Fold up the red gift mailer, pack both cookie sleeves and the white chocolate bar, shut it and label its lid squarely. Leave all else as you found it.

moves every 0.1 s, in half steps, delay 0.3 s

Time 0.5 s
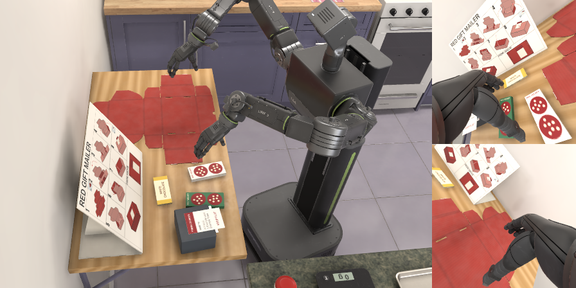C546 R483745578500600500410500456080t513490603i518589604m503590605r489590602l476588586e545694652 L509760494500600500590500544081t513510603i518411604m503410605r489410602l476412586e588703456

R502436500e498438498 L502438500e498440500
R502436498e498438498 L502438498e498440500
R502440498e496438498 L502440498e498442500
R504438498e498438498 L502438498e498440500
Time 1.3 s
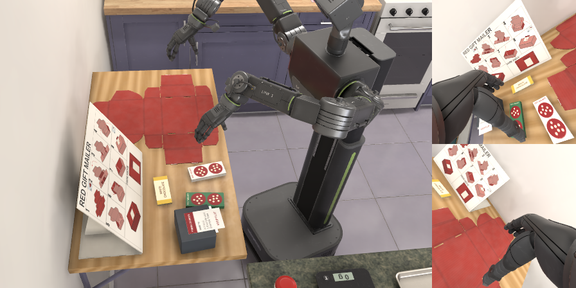C546 R483726578500600500410500456080t513490603i518589604m503590605r489590602l476588586e545676652 L509741494500600500590500544081t513510603i518411604m503410605r489410602l476412586e588685455

R502474498
hold
hold
hold
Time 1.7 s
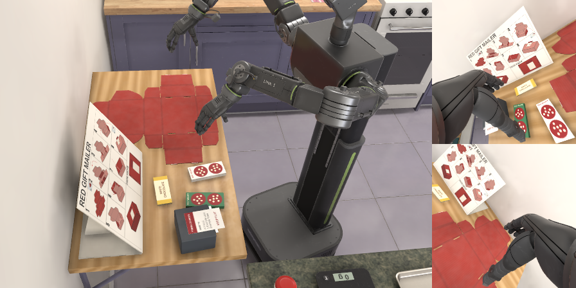C546 R483718578500600500410500456080t513490603i518589604m503590605r489590602l476588586e545667652 L509733494500600500590500544081t513510603i518411604m503410605r489410602l476412586e588676455

hold
B500499498
B503492489
B508481473
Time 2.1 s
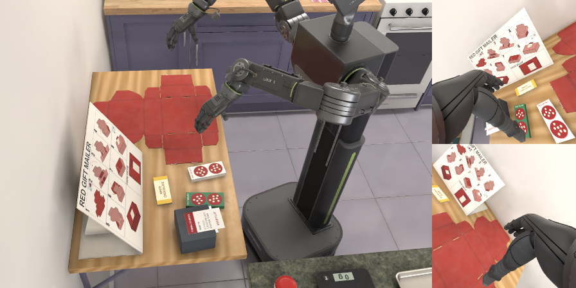C546 R483717578500600500410500456080t513490603i518589604m503590605r489590602l476588586e545665652 L509731494500600500590500544081t513510603i518411604m503410605r489410602l476412586e588674455

R499500506 B513468455
B517458441
B519452433
B519451432
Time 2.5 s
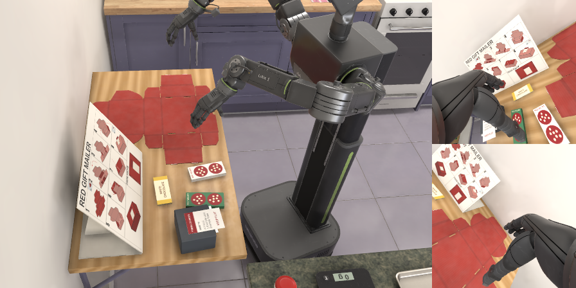C546 R482715586500600501408500461080t513490603i518589604m503590605r489590602l476588586e545665657 L504731502500600501592500539081t513510603i518411604m503410605r489410602l476412586e582674459

B517454436
B514462446
B510473461
B506487480
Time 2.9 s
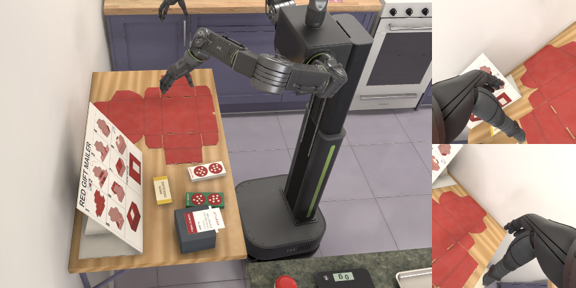C546 R471717630501600500402501479080t513490603i518589604m503590605r489590602l476588586e549665684 L477732543501600500598499521081t513510603i518411604m503410605r489410602l476412586e549674483

hold
hold
hold
hold
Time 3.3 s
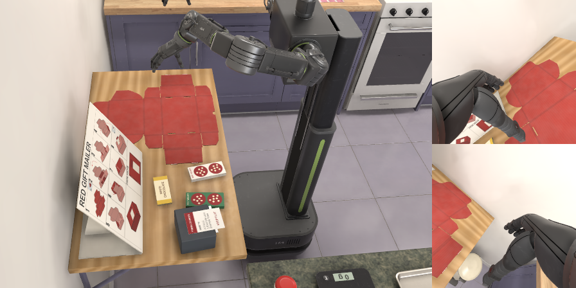C546 R472717652500600499401500488080t513490603i518589604m503590605r489590602l476588586e555665700 L470731565500600499599500512081t513510603i518411604m503410605r489410602l476412586e532674500

hold
hold
hold
hold
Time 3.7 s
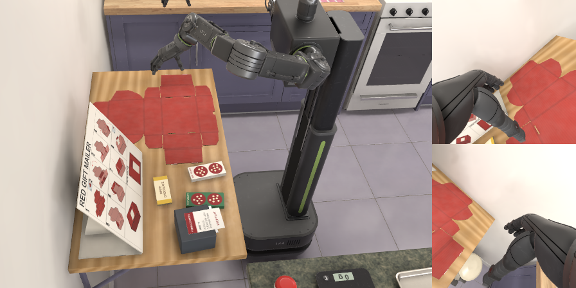C546 R472716649500600500401500488080t513490603i518589604m503590605r489590602l476588586e555665700 L470731562500600500599500512081t513510603i518411604m503410605r489410602l476412586e532674500

L505498492
hold
hold
hold
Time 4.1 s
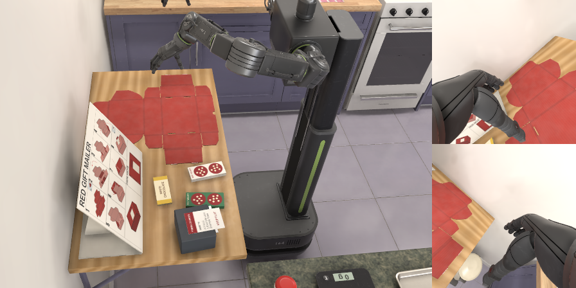C546 R472716650500600500401500488080t513490603i518589604m503590605r489590602l476588586e554665700 L470731563500600500599500512081t513510603i518411604m503410605r489410602l476412586e531674500

hold
R504500504
R508504519e507506507
R512512539502498498500e518516518
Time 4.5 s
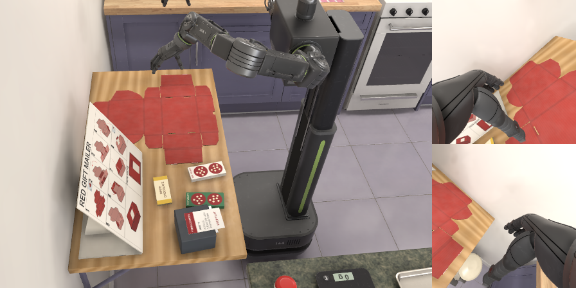C546 R472716650500600500401500488080t513490603i518589604m503590605r489590602l476588586e554665700 L470731563500600500599500512081t513510603i518411604m503410605r489410602l476412586e531674500

R519522562500494496500e529526527
R526536579501492492500e538540536
R533552590499486492500e546554543
R539572589497480490500e547570547
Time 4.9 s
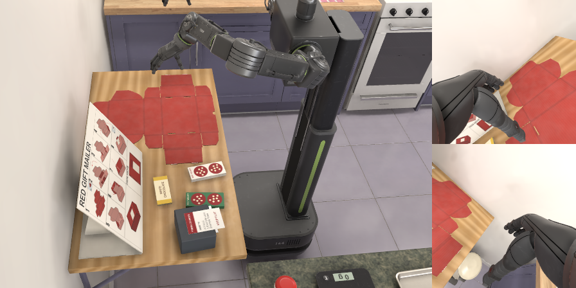C546 R473717653501600500401501488080t513490603i518589604m503590605r489590602l476588586e556666702 L470731562500600500599500512081t513510603i518411604m503410605r489410602l476412586e531674500

R546590575493472489500e545584549
R549608553489464489500
R550624521485452490500e522612541
R548634485483440492500e505622533
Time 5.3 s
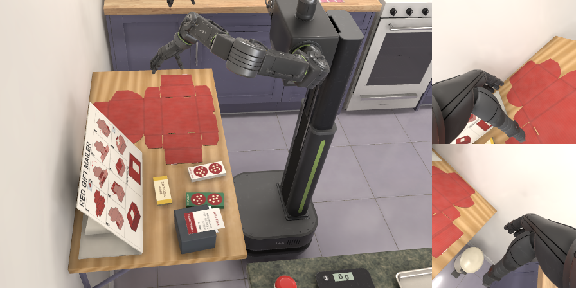C546 R478726667505600499402505480080t513490603i518589604m503590605r489590602l476588586e563674708 L470731563500600500599500512081t513510603i518411604m503410605r489410602l476412586e532674500

R544636446480428498500e487632525
R540632412480420502500e466630514
R535622381481412508500e446626500
R535608361483406512500e429610488 Le498502502
